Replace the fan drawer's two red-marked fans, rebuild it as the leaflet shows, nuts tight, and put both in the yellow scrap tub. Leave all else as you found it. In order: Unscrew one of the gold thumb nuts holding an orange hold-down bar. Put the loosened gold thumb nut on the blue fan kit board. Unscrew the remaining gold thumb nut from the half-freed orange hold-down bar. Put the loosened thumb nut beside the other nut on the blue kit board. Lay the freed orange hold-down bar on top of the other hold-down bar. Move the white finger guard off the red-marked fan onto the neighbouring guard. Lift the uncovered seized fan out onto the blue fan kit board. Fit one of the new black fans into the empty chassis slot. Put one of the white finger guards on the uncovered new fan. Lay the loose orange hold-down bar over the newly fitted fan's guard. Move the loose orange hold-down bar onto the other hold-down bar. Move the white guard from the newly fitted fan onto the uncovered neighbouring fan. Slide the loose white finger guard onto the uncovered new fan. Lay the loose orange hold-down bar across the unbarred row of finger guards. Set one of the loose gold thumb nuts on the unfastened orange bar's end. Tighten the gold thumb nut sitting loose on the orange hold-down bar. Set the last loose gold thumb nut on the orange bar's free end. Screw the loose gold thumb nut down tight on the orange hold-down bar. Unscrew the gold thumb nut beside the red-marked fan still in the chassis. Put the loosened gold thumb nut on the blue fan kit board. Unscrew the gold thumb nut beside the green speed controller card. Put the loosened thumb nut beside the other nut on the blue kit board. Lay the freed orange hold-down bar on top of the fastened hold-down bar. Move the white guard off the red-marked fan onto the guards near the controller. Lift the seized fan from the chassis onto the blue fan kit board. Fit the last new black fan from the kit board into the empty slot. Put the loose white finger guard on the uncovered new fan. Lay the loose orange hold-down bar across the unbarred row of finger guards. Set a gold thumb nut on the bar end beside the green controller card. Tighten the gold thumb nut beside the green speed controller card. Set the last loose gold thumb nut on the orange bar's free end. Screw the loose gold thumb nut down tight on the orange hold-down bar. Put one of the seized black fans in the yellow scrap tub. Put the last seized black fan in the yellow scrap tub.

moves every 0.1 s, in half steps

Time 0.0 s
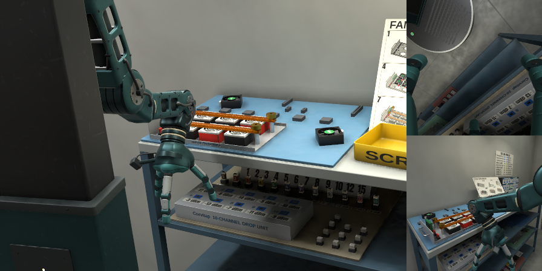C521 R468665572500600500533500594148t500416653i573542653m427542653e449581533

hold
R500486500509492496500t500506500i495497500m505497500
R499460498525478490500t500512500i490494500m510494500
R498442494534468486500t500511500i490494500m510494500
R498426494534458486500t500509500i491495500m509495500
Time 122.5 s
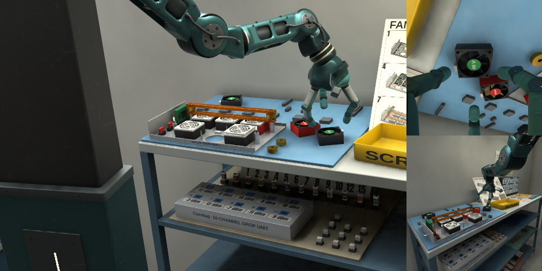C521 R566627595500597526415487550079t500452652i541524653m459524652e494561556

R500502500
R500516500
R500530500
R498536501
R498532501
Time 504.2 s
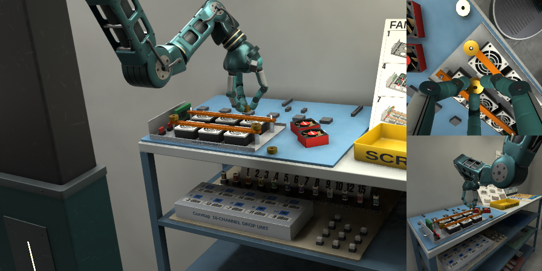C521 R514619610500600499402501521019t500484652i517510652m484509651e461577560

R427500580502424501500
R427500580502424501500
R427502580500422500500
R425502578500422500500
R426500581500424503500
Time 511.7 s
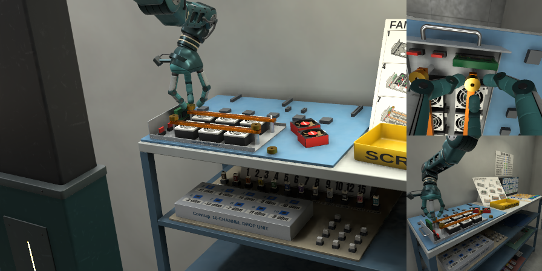C521 R480625648501600502583498555032t500475652i521512652m479512652e470543599

R497500497505386494500
R497500497502386494500
R498500499498386496500
R498500499494386498500e462520499
R499500502491384498500
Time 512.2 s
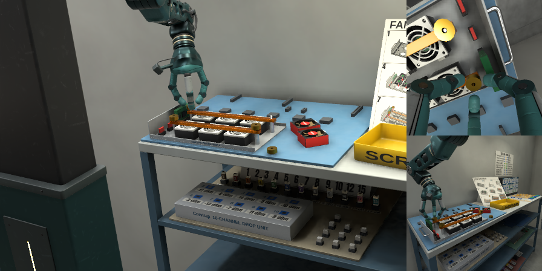C521 R479625647500600504485496599032t500475652i521512652m479512652e462540604

R498502499490386499500
R500500500494392498500
R500500497498396499500
R500500497500394500500
R500500497500390500500
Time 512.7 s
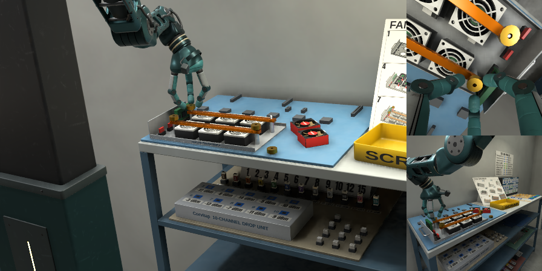C521 R479625647499600500414499551032t500475652i521512652m479512652e453559592

R498500499501386498500
R500500500501386498500
R500500500500386500500
R501500498500386500500
R501504498502384501500
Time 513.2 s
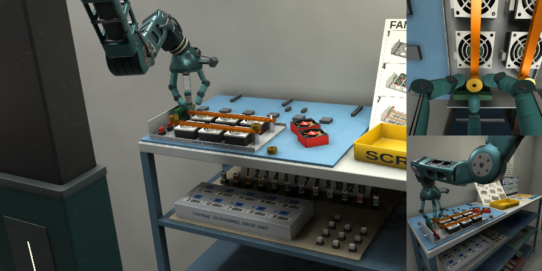C521 R479626647500600499418499443032t500475652i521512652m479512652e451572575

R501506498502388501500
R503504500501424498500
R503502500501466498500
hold
hold
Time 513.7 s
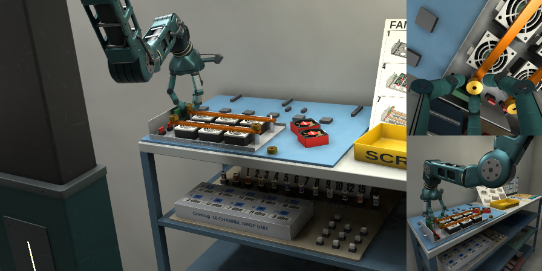C521 R479626647500600500451500413032t500475652i521512652m479512652e453575569

R497504500500504500500t500501500m501500500
R497506500t500504500i497498500m504498500
R498506499500504500500
R500504500500506500500t500504501m503498501
R500504500500508500500t500504501i497498501m503498501
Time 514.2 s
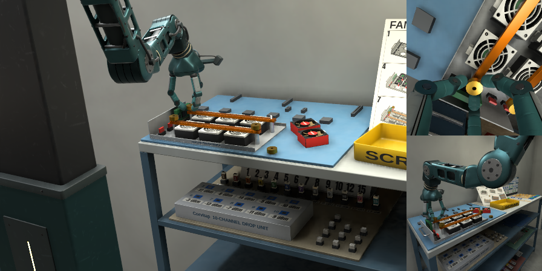C521 R479627647500600500448500415025t500480653i518511652m482510652e452575569

R499500502500516500500t500504500i497498500m504498500
R498500499499552502500t500506500i501500500m502499500
R498500499499592502500t500504498i496498498m504498498
R500502500498616499500t500509496i490494495m510494495
R500502500498624499500t500514492i484491492m515491491
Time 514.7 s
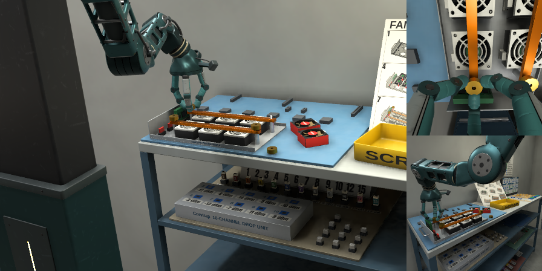C521 R479627647499600500406499467020t500481653i516509652m485509652e451572575

R500500500498624499500t500515492i485491492m516491491
R499500502500624500500
R500500500500624500500
R500498500500624500500t500514494m514491492
R500498500502624501500
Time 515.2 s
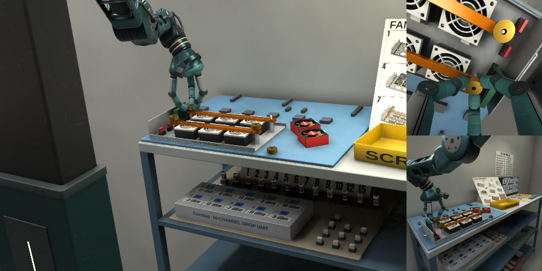C521 R479627647500600501422499562019t500482652i516509652m485508652e454556594

R500498500504624501500
R498498499507624501500e545406555
R498498499509624502500
R498498499507624504500t500513494i489493494m513491493
R500498500505622507500t500514493i487492493m514490491
